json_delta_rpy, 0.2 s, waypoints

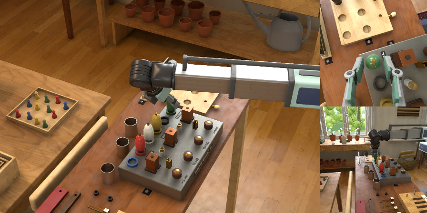R 717 131 104, -15 -55 -82, -97 26 0, 40. Base. Camera 132 1300 1204, 36 -67 -65, -89 -46 -1

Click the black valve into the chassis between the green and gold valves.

{"arm": {"position": {"x": 1.9, "y": -9.3, "z": 42.9}, "rotation": {"roll": 0.5, "pitch": -0.1, "yaw": 0.0}}}
